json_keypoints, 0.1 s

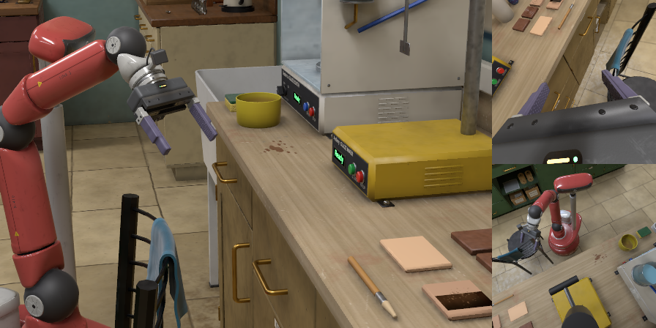R 440 15 1033, 73 -13 -67, -20 -98 -3, 100. Camera 1320 -1102 1436, -53 79 -30, 83 56 -1
{"arm": {"points": [352.6, 31.1, 1113.1, 452.3, 74.3, 1034.3, 428.3, -43.5, 1031.2]}}

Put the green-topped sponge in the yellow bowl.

{"arm": {"points": [335.9, 75.6, 1115.0, 430.1, 132.1, 1035.4, 419.1, 6.3, 1033.3]}}
